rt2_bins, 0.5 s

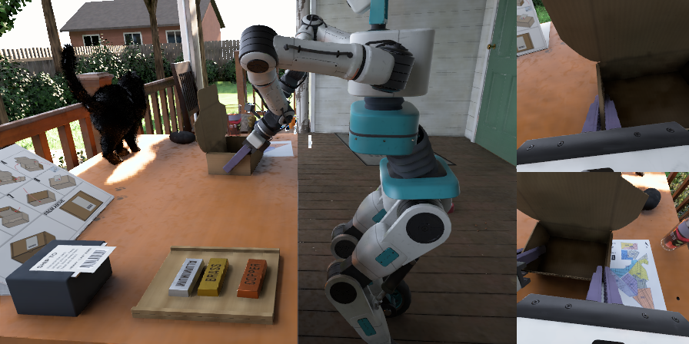R 469 -99 99, 55 5 -83, 6 -100 -2, 6. L 518 117 28, 71 4 -71, 6 -100 0, 9. Base. Camera 127 1146 413, 25 -90 -35, -97 -25 -5

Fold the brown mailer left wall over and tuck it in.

0 182 197 140 132 188 132 254 128 128 128 128 128 128 241 128 128 128
